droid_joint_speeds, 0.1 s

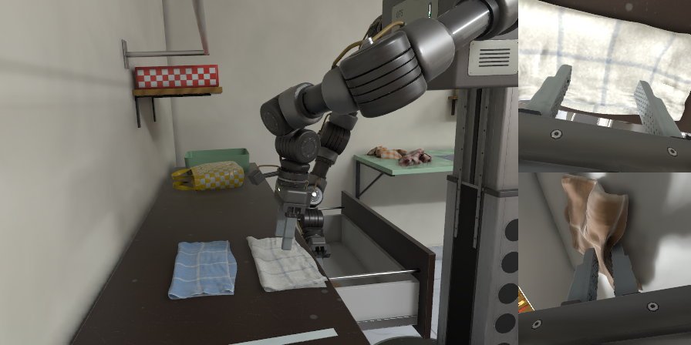R joints 24 17 -81 45 -23 20 96, 351 -76 608, 5 74 -67, 0 -67 -74, 16. L joints 64 24 -91 91 -74 -33 153, 506 165 856, 17 0 -99, 0 -100 0, 70. Torso joints 860. Base. Camera 641 912 1162, -11 -97 -20, -99 12 -4

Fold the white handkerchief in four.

[-0.03, 0.25, 0.06, 0.45, -0.05, -0.37, 0.04, 0.85, 0.00, 0.00, 0.00, 0.00, -0.01, 0.00, 0.01, 0.36, 0.000, 0.000, 0.000, 0.00]
